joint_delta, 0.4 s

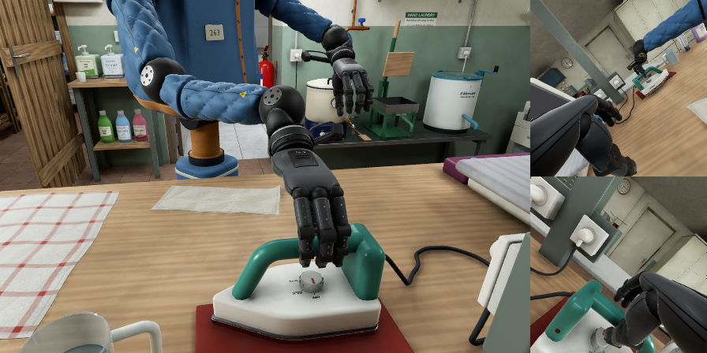R joints 44 19 -13 53 -21 -54 55, 693 -464 125, 24 -23 -94, 70 -63 34, 46, tips 17 16 124, 26 78 125, 6 78 124, -15 78 121. L joints 58 30 -74 104 33 -44 35, 519 -9 196, 23 -23 -94, -67 67 -33, 68, tips 17 -4 123, 27 -89 125, 6 -89 124, -16 -89 121. Torso joints 496. Camera 851 -808 399, -53 73 -42, 81 59 0

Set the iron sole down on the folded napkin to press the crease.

R474511504542518503483484t500508500i499490500m500491500r500492500 L500500500500500500500501t500500500i500500500m500500500r500500500
